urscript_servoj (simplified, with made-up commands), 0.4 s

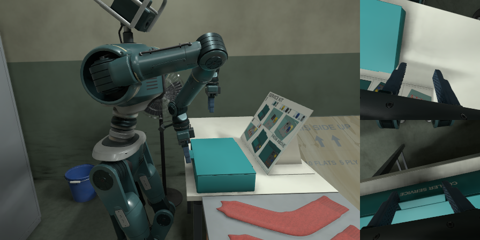R joints 104 -7 -132 126 64 -53 130, 249 -2 890, 17 4 -99, -19 98 0, 80. L joints 103 72 -106 133 91 -84 71, 329 266 1026, 0 0 -100, -19 98 0, 50. Torso joints 467. Base. Camera 389 -893 1309, -18 94 -28, 98 18 -3
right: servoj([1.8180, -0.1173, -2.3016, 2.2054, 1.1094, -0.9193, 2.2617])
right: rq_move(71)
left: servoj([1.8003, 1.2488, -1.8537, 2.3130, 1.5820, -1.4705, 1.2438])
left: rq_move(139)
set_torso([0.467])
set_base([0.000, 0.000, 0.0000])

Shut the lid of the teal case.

right: servoj([1.8177, -0.1156, -2.3028, 2.2042, 1.1085, -0.9182, 2.2596])
right: rq_move(38)
left: servoj([1.7993, 1.2485, -1.8545, 2.3128, 1.5804, -1.4693, 1.2442])
